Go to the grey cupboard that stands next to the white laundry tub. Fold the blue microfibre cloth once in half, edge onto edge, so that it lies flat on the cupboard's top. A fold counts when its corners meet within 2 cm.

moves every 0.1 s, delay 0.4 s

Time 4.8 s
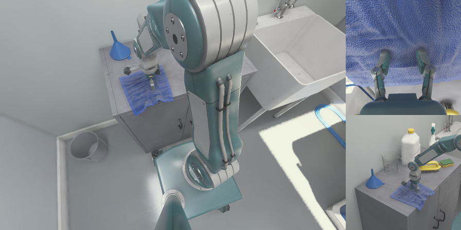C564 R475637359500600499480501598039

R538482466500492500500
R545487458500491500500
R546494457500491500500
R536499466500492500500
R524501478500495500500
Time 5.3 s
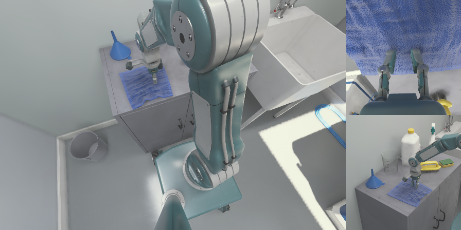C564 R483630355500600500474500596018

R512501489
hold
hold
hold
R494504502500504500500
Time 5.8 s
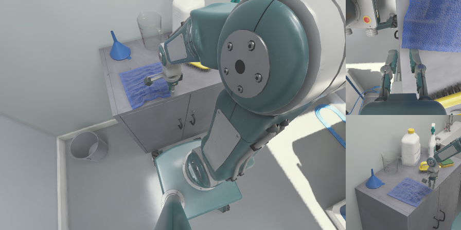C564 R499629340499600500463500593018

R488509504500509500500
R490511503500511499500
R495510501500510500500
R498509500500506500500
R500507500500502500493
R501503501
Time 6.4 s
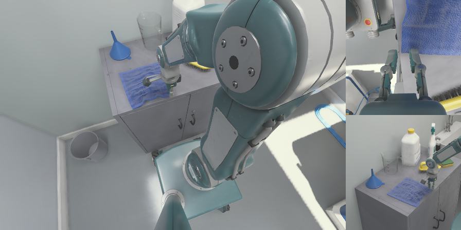C564 R496632341500600500471500596018

R501500501500500500491
hold
R501501500500500500495
R501501501
hold
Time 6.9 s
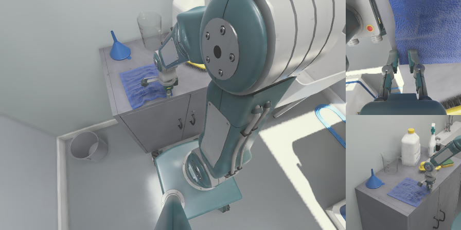C564 R494636341501600500479500598009

R501501501
hold
R501501501
R501500501
R501497501
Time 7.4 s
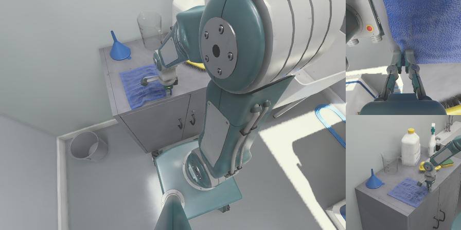C564 R494636342501600500479500598003

R501493500
R501483501
R501473502
R500465506
R498461511
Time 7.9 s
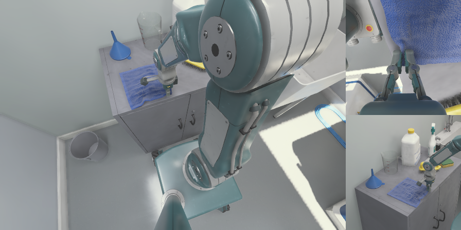C564 R494636343501600500479500598003

R497464518
R496471524
R496482525
R496490523
R498495514
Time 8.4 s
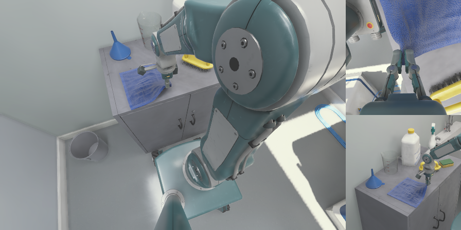C564 R493619347501600500479500598003

hold
hold
hold
hold
R498498509500499500500
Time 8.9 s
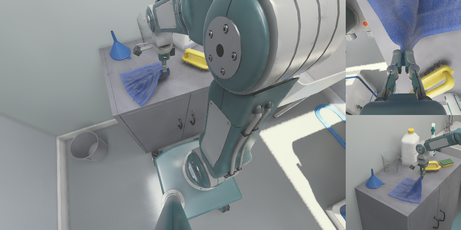C564 R491612357501600500479500598003

R495497521500498501500
R492501530500497501500
R490505534500496500500
R490512534500496500500
R491517532500497501500
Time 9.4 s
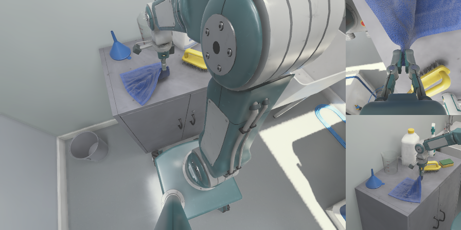C564 R490612362500600500477500597003

R493522527501497501500
R495525521501496500500
R496525514
R498522508
R500512503
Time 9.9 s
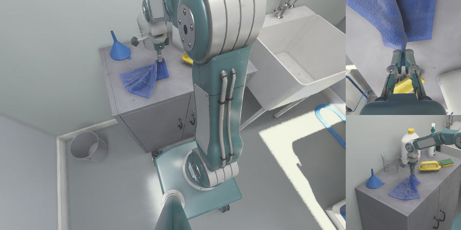C564 R484620380500600499471501596003

R501503501
hold
R501498499
hold
R501498499500499501500
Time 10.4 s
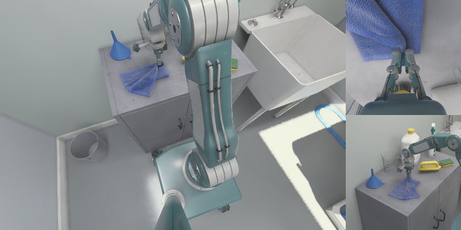C564 R483630384500600500469500595003

R501501499
R501507500
R500509501
R500506500
R501501500500500500525
hold
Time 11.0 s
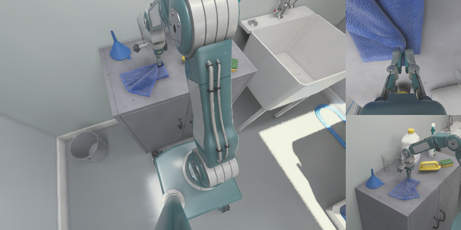C564 R483632384499600500468500595003

R501497499
R501495499
R501490499
R501483499
R500480493501496500490
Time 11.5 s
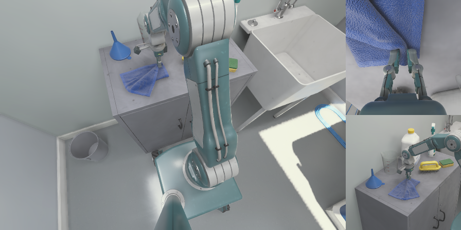C564 R482633385500600499468500595026

R497483482500489500500
R494486471500484500500
R492489463500481500500
R491492458500480500500
R491495457500480500500
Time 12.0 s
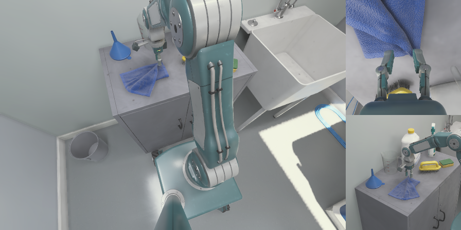C564 R482626381500600500461500592022

R492499457500480500500
R492502457500479500500
R492505462500480500500
R494509470499482500500
R497510480499485500500
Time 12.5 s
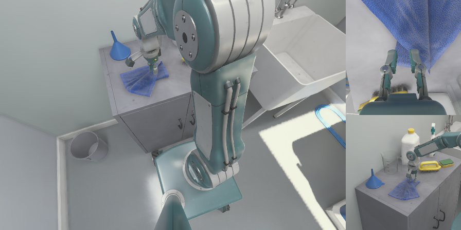C564 R477623359500600500430500571018

R499509489500490501500
R500506496500495501500
R501502499500498500500
hold
hold
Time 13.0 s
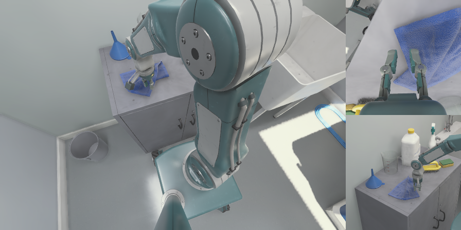C564 R473628345500600500411500546018

R500504497500494500500
R499510496500488500500
R500511497500486500500
R501510498500488500500
R501508499500492500500
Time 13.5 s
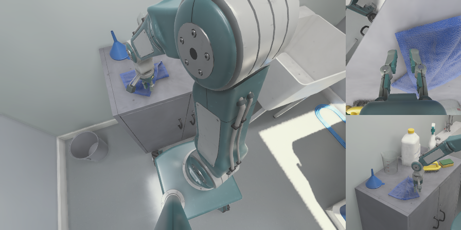C564 R473630344500600500409500541018

R501506500500497500493
R501503499
R501500499500501500492
R500500500
R500500500500500500495
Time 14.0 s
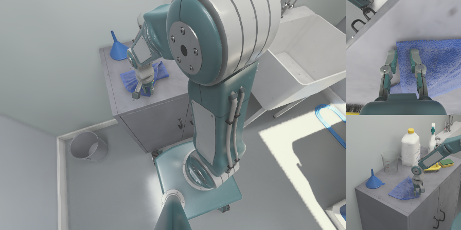C564 R473636344500600500403500524017

R500500500
R500500500
hold
R500500500
R499500500
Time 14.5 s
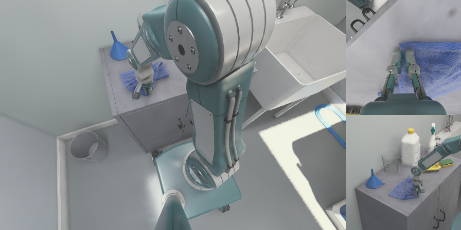C564 R472636344500600500403500524003

R499499499
R500497499500502500500
R501493500500503500500
R499484501500506501500
R497476503500511501500
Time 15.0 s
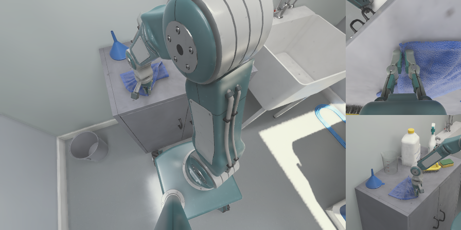C564 R471636344500600500403500524003

R492469507500515500500
R487465512500517500500
R481468516500519500500
R478475519499519500500
R478483518500516500500
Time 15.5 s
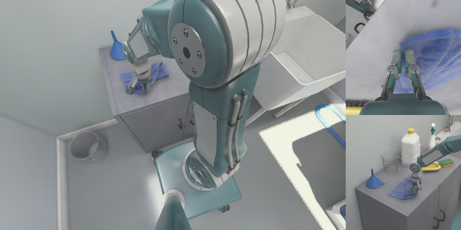C564 R469627346500600500408500540003

R482490515500512501500
R491495508500507501500
hold
hold
hold
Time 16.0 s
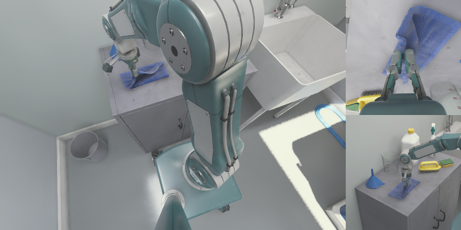C564 R458615355500600499425500566003

hold
hold
R494498505500505500500
R486500511500510500500
R480506516500515500500
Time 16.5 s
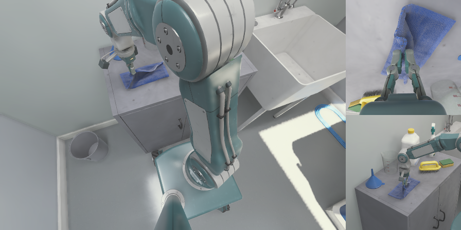C564 R457615356500600500426500567003

R477512518501519500500
R478519517501520500500
R482524514500519501500
R488525510500514501500
R493521506501508500500
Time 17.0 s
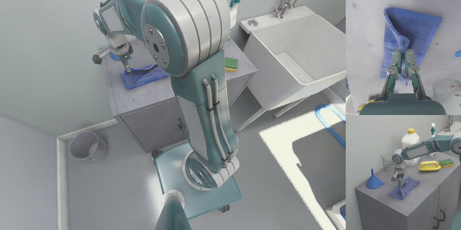C564 R448618362500600500442500582003

R498512502
hold
hold
hold
hold
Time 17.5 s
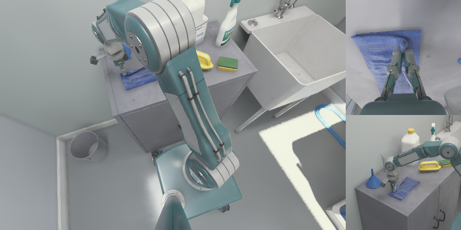C564 R442630367501600500461500592003

R499503499500501501500
R497507499499502501500
R498507500
R499503500500501501525
R500500501
R500498503
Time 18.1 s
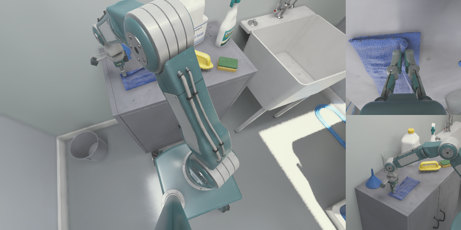C564 R441632367500600500462500593003

R499497507
R497497509
R497497509
R498498509
R499502506
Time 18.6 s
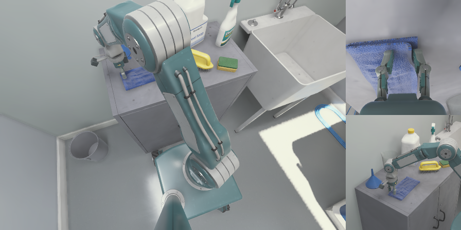C564 R440633369499600500463500593028

R500505502
hold
R501497499
R501485499
R501474498
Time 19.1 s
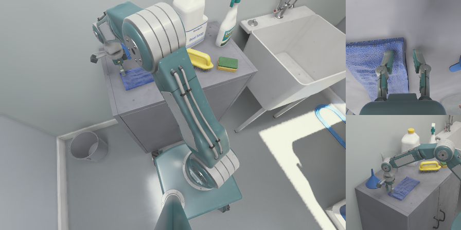C564 R438634373499600499463500593028

R501462493
R499455487500500500540
R494458482500500500540
R489464480500500500539
R488474482
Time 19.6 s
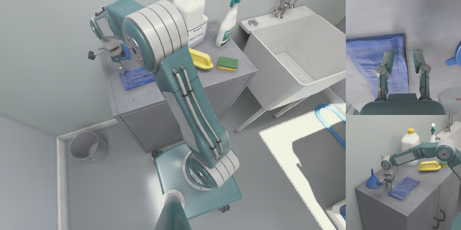C564 R438625372499600500463500593028

R490484486
R495492492
R499496497
hold
hold
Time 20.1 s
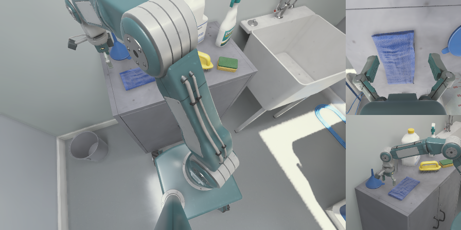C564 R433608363499600500463500593070

hold
hold
hold
hold
hold
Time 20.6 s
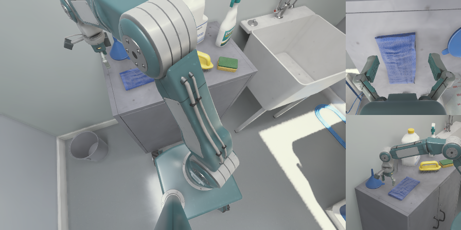C564 R432608362499600500463500593070

hold
hold
hold
hold
hold
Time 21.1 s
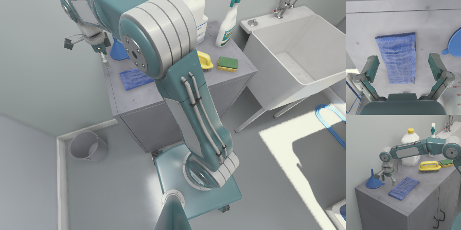C564 R432608362499600500463500593070

done
